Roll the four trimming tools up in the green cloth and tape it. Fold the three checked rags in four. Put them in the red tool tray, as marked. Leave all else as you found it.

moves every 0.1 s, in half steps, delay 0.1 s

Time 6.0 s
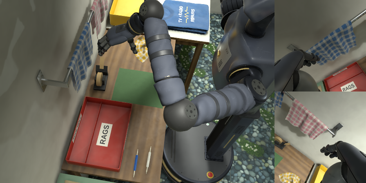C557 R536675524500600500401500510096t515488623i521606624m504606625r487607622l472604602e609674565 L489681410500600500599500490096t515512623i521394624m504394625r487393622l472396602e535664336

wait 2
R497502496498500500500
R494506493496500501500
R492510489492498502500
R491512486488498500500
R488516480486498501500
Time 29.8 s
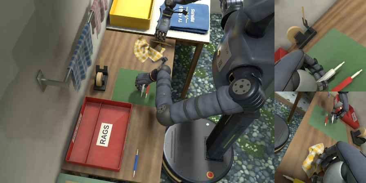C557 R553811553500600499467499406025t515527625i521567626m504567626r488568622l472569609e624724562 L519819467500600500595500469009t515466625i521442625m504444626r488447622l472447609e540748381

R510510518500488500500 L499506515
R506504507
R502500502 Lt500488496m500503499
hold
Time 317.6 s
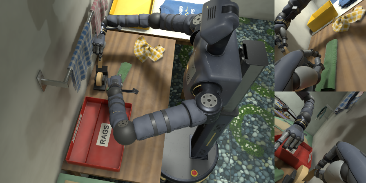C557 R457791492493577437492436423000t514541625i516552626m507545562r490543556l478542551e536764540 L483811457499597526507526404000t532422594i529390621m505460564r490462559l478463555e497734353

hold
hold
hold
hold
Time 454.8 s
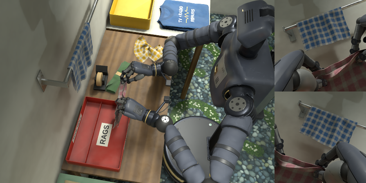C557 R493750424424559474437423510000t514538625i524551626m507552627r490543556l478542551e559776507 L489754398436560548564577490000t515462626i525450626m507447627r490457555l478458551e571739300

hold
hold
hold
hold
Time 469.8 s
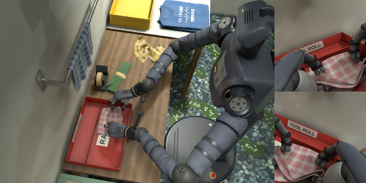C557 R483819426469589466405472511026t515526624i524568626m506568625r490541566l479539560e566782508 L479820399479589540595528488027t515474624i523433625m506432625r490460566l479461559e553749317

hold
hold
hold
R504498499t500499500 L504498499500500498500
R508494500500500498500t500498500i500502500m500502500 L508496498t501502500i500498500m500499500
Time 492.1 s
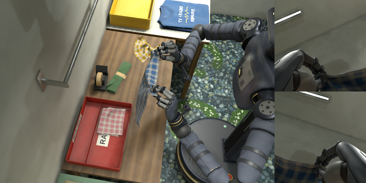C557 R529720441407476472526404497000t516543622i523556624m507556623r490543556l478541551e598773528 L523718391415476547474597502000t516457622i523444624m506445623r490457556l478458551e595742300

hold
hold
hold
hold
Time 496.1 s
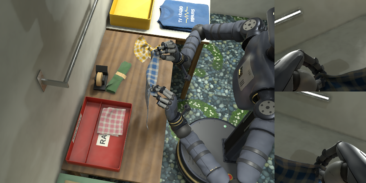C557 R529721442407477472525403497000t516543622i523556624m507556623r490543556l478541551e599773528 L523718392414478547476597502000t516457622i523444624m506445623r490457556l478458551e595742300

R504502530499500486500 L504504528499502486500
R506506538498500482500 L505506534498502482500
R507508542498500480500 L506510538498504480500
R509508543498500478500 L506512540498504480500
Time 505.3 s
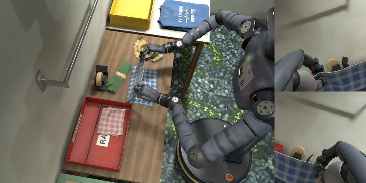C557 R519801498432566467428431509000t516543622i523556624m507556623r490543556l478541551e633764553 L512801446442566548571569491000t515457622i523444624m506445623r490457556l478458551e574772343

R529532494501500504500 L530532496
R528532496 L530536496500500502500
R528536496 L530534496
R528536496500500502500 L530536496500500502500
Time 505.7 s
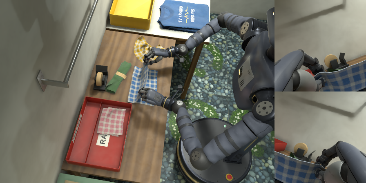C557 R525808497431565468430429509000t516543622i523556624m507556623r490543556l478541551e639769551 L518808445441565548571570491000t515457622i523444624m506445623r490457556l478458551e577776343

R528536496 L528536496501500504500e515516503
R526536497500500502500 L526536497
R526536497501500504500 L526536497500500502500
R525536495 L526536497
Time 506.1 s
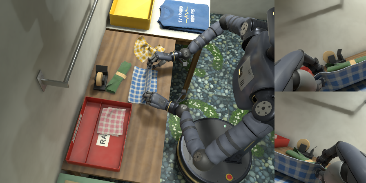C557 R531817496430563468431428509000t516543622i523556624m507556623r490543556l478541551e643772549 L525817445440563549569572492000t515457622i523444624m506445623r490457556l478458551e582781343

R522534496 L522534498500500502500
R518528496 L518528498
R512520498500500502500 L514520497
R508514498 L508512498
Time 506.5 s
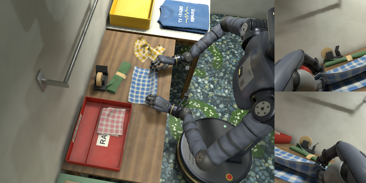C557 R535822496429563468432427509000t516543622i523556624m507556623r490543556l478541551e644774548 L528822444439563549568573492000t515457622i523444624m506445623r490457556l478458551e585784343

L504506499
hold
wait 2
L498498498
R498498500 L496498499500500502500
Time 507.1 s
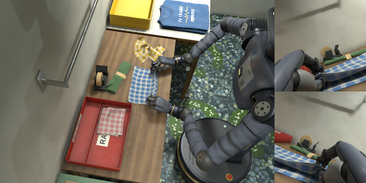C557 R536824495429562468432427508000t516543622i523556624m507556623r490543556l478541551e645774547 L529824444439563549568573492000t515457622i523444624m506445623r490457556l478458551e586785344

R496496503t500501500i500499500m499499500r500499502l500499501 L496498501t500499500i500501500m500500501r500501502l500501501
Rt500494501i500503501m500503501r500498506l501498506 L498498500t500506502i500497501m500496501r500502506l501502505
R498498500t499490502i500506501m500506502l501498505 L496498501t500510503i501494501m500493502r501503507l501503506
R498498500t499489502i500506501m500506502l500499503 L496498501t500511502i501493501m500493501r500501507l501502506
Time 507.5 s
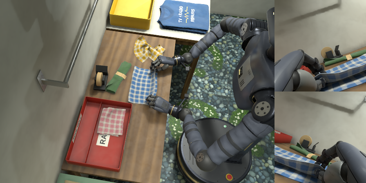C557 R535823496429562468432427508002t516540623i523557625m506557624r490541560l479540554e645774548 L528823444439562549568573492002t515460623i523443625m506443624r490459560l478460554e586784344

R496496501t500491501i501506500m500506501r500500502l500500502 L496496501t500508501i500494500m500494500
Rr500500502 Li500497500m500497500r500499503l500500503
R498498500500498500500t500495500i500505500m500505500r500500502 L498498498t500505500i500496500m500496500r500500502
R498498500m500503500r500500502l500500502 L498498498
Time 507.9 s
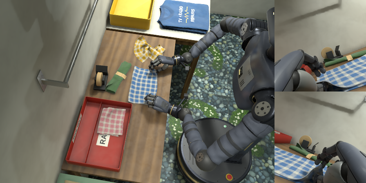C557 R534823496429562467432427508021t515529624i524565625m506565625r490541563l478539557e644774548 L528823444439562549568573492020t515471624i524436625m506435625r490460566l478461559e585784344

Rr500500502 L498498500
Rr500500502
Rl501500501
L500500500
hold
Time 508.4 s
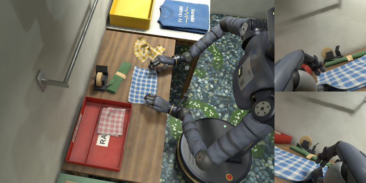C557 R534823496429562467432427508025t515527624i523567625m506567625r490541566l479539559e644774548 L527822444439562549568573492025t515473624i524433625m506433625r490460566l478461560e585784344

R506500501 L506500499
R514500499 L512500498498498500500e500498498
R526498499 L524498495e503500495
R536496499t500499500m500501500 L533496493i500499500m500499500e510502490
R539494500500500498500 L543496489e515506485
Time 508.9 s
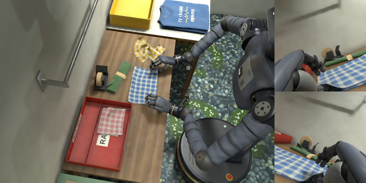C557 R537822496429563467432427508025t515527624i523567625m506567625r490541566l479539559e646773549 L530822444438562548568573492025t515473624i524433625m506433625r490460566l478461560e585784343

R539490502501498496500t500498500i500502500m500502500 L547492490t500502500i500498500m500498500e515506483
R534478505504496489500m500502500 L547486488500502502500i500498500m500498500e514502481
R530468508505494485500t500497500i500503500m500503500 L546480486t500504500i500497500m500497500
R522464506505490483500 L544478487500502502500
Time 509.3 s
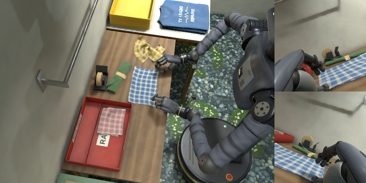C557 R545820497432566467429430506028t515525624i523569625m506569625r490541566l479539559e650767553 L539821442438562548567574491028t515475624i524432625m506431625r490460566l478461560e589785339

R513466503506490480500t500497500i500503500m500503500 L543480491501502504500t500504500i500497500m500497500
R498468502510488480500 L542486495501502506500
R489472498514484477500t500498500i500502500m500502500 L540490498502502508500t500503500i500497500m500497500
R478476494514482479500 L536494499502500508500e510508500
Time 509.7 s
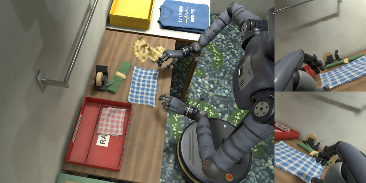C557 R549813498444576467420440497035t515522624i524572625m506572625r490541566l479539559e650755559 L549816440437560549565575491036t515479624i524428625m506428625r490460566l478461560e592785336

R474476493512482481500t501498500i500501500m500501500 L533496499500500508500
R472480492512484481500i500501500m500501500 L529496502500500508500t500502500i500498500m500498500
R472484492511486483500i500501500 L527496503501500506500i500498500m500498500
R472486493511486483500t500498500i500502500m500502500 L525496503501500506500t500502500i500498500m500498500
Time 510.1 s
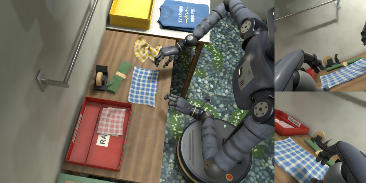C557 R544809496461586468413454481038t515520624i524573625m506573626r490541566l479539559e641746561 L556815439434556549560579491040t515481624i524426625m506426625r490460566l478461560e595787336

R472488492511486483500 L525498503501500506500t500503500i500498500m500498500
R468490492511488483500e442458498 L527500503501500506500t500502500
R469492488513486485500t500499500i500501500m500501500e435456491 L527500505499502506500t500503500i500497500m500497500
R469496486515482485500e421442484 L529500504500500508500m500498500
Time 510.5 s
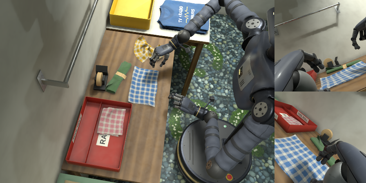C557 R539807495474592472411466470041t515519624i524575625m506575626r490541566l479539559e629737561 L561814440431553550557582492045t515483624i524423625m506423625r490460566l478461560e598789337

R465498487518478486500t500499500i500501500m500501500e411428475 L532502506502500508500t500503500i500497500m500497500
R464504485520478488500e406424462 L534506507502500508500e509510506
R464508485520478488500t500498500i500501500m500501500e404422450 L530508508500498508500t500503500i500498500m500497500e510512516
R470510486518482490500i500501500 L526508507i500498500
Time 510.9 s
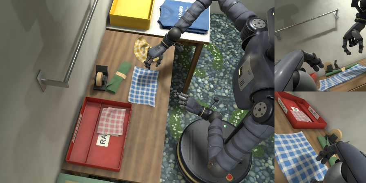C557 R531808491488598483415481451043t515518624i524576625m506576626r490541566l479539559e606720553 L569815442428548550551585492052t514486624i524420625m506420625r490460566l478461560e600792340

R474508493515486493500t500499500e435444450 L522508506501500504500m500499500
R478508494513488493500e451468459 L518506507501500504500
R476510491513488493500t500499500i500501500m500501500e466500472 L518508507501500504500t501501500i500499500m500499500
R474516485512484491500 L522510508501500506500
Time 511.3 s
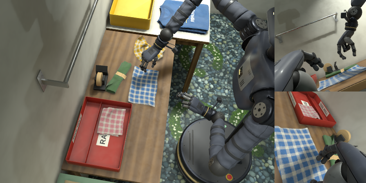C557 R526809490494599492419491442045t515517624i524577625m506577626r490541566l479539559e596712546 L572816443426546549549587492055t514488624i524418625m506418625r490460566l478461560e602794341

R477516486511484494500 L520510508i500499500
R484512491509490496500e486528491 L513506505500498502500t500501500
R493506493505494497500e495516497 L507504503498498502500
hold
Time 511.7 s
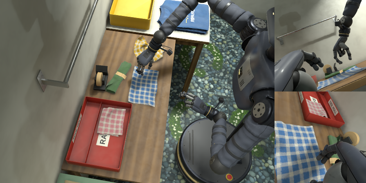C557 R522812488500600500425500434047t515516624i524577625m507578626r490541566l479539559e592720543 L576818444424544549547588493057t515489624i524418625m507417625r490460566l478461560e605796344

R500500500
hold
hold
hold
R499524494500496500500e498528500
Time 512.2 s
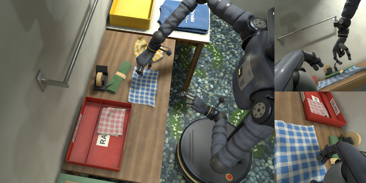C557 R521813488501600500426501433047t515516624i524577625m507578626r490541566l479539559e592720543 L576818444424543549546589493057t515489624i524417625m507417625r490460566l478461560e605796344

R498548490500492502500e493548493
R500560488500492500500e490552490
R496552489500492500500
R498534492
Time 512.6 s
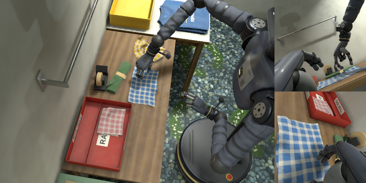C557 R521820486500600500429500430047t515516624i524577625m507578626r490541566l479539559e590728542 L576818444424543549546589493057t515489624i524417625m507417625r490460566l478461560e605796344

R499510496500498502500
hold
R502500500
hold
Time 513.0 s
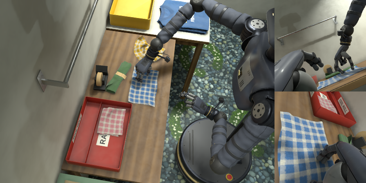C557 R521825485500600501430501428047t515516624i524577625m507578626r490541566l479539559e590732541 L576818444424543549546589493057t515489624i524417625m507417625r490460566l478461560e605797344

R500504500
R500506500
R502508500
R502506500
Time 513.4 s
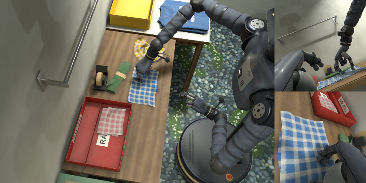C557 R521826485500600501430501428047t515516624i524577625m507578626r490541566l479539559e590732541 L576818444424543549546589493057t515489624i524417625m507417625r490460566l478461560e605797344

R500506500500500498500
R500508500
R500510500
R502510502
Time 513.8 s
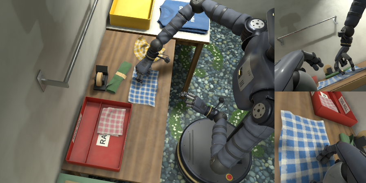C557 R521827485500600500430501428046t515516624i524577625m507577625r490541566l479539559e589733540 L577818444424543549546589493057t515489624i524417625m507417625r490460566l478461560e605797344

R500500500
Rt500501500
Rm500501500
hold
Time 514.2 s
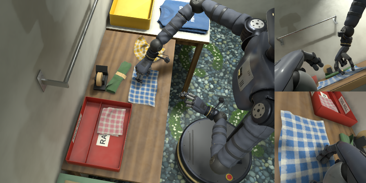C557 R521827485501600500430501428046t515516624i524577625m506577625r490541566l479539559e589733540 L576818444424543549546589493057t515489624i524417625m507417625r490460566l478461560e605797344

hold
hold
R502502502
R504504501500502500500
R508506500502508500500m499501500
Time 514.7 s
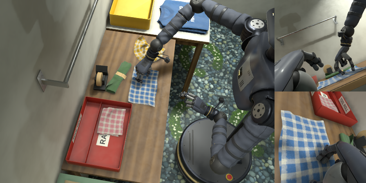C557 R521827485501600500430501428046t515516624i524578625m506578625r490541566l479539559e590733541 L576818444424543549546589493057t515489624i524417625m507417625r490460566l478461560e605797344

R512506500502514500500
R516506499502518500500
R522508498500520498500
R524506497500522498500t501499500
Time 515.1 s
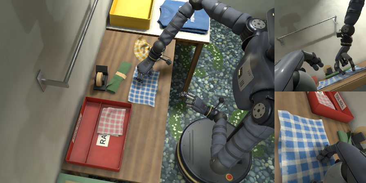C557 R524827484500600501422500437047t514516624i523578625m506579625r490541566l479539559e587725538 L576818444424543549546589493057t515489624i524417625m507417625r490460566l478461560e605797344

R524506499500524498500m501499501
R523508501502526498500
R522508499502526498500
R522508498502524498500i501499501m500498501
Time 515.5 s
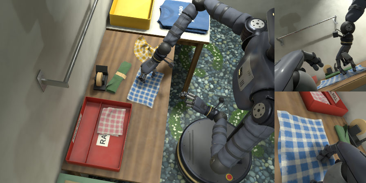C557 R527827484500600500413500450048t515516624i524578625m506579625r490541566l479539559e593733544 L577818444424543549546589492057t515489624i524417625m507417625r490460566l478461560e605797344

R520508498500524498500
R522508499500524498500i500498500
R522510499502524498500m500498500
R522510496502524498500
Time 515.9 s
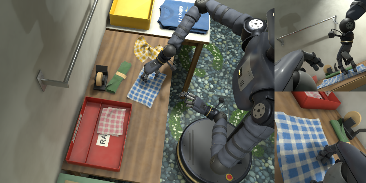C557 R532827483500600500405500468047t515516624i524577626m506578626r490541566l479539559e599740547 L577818444424543549546589493057t515489624i524417625m507417625r490460566l478461560e605797344

R521510494502526498500m500498500
R521508494500526498500
R521508494500524498500m500498500
R521508494501524496500i500501500
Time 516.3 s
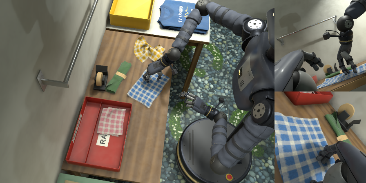C557 R535827482499600500401499483047t515516624i524577626m506578626r490541566l479539559e600744547 L576818444424543549546589493057t515489624i524417625m507417625r490460566l478461560e605797344

R521508492501524496500t499500501
R521508492500524498500
R521508492500524498500t500501500
R519510492500526498500
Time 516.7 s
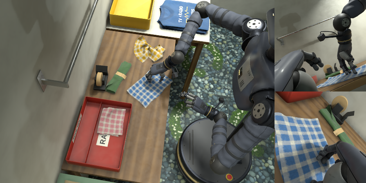C557 R538827481500600500400500500046t514517625i524578625m506577625r490541566l479539559e600747546 L576818444424543549546589493057t515489624i524417625m507417625r490460566l478461560e605797344

R518508490500526498500
R518508490500524498500t502499500
R518508490500524498500t501498500
R518508488500524498500t501498500
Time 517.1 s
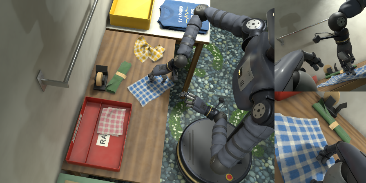C557 R542827479500600500402500520046t515517624i524578625m506577625r490541566l479539559e599752543 L577818444424543549546589493057t515489624i524417625m507417625r490460566l478461560e605797344

R518508488500524498500
R516508489499524496500t501499500
R516510489499524496500
R516508489500524498500i500500499
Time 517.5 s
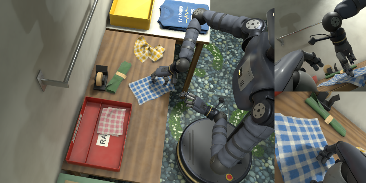C557 R544827477500600500406500535047t515516624i524578625m506577625r490541566l479539559e597754541 L577818444424543549546589493057t515489624i524417625m507417625r490460566l478461560e605797344

R516508489500524498500m500499500
R514508489500526498500
R514508487500526498500i500500501
R514508487500524498500
